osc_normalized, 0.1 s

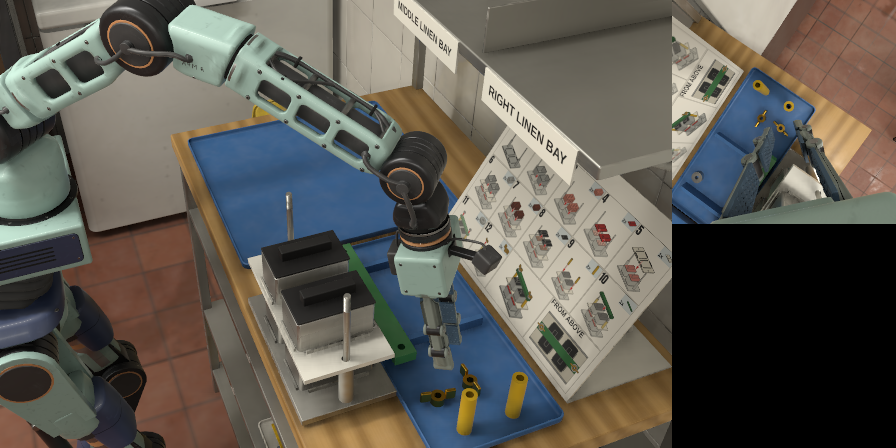R 517 -491 151, 16 -16 -97, -66 -75 1, 36. Base. Camera 102 -1122 970, 29 72 -64, 93 -37 0

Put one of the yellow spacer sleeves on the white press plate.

[0.025, -0.060, -0.035, -0.005, -0.005, -0.016, 0.47, 0.000, 0.000, 0.000]
